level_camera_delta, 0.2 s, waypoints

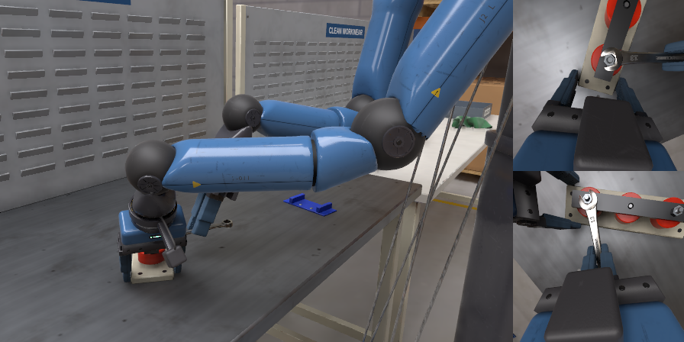R -101 334 755, -35 91 -22, -52 1 85, 12. L -169 370 667, -15 90 40, 93 -1 36, 73. Base. Camera 391, 1 28 96, 100 -2 0

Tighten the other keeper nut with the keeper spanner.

R492499512500488501488 L499501500499498501492 B500500500
